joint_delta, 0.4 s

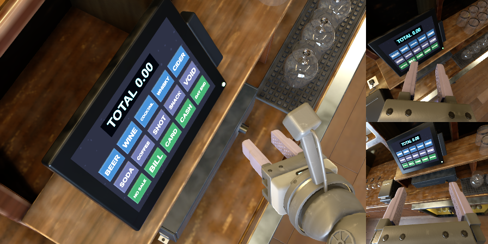R joints 52 33 -21 141 -113 81 41, 310 -13 1550, 53 76 -37, 72 -63 -28, 68. L joints 65 99 -15 132 -95 87 37, 285 315 1616, 81 18 -56, 12 -98 -15, 28. Torso joints 765. Camera 126 438 2177, 36 -6 -93, -26 -97 -4

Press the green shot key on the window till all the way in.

R497501501499500498497500 L437537275577265351710472
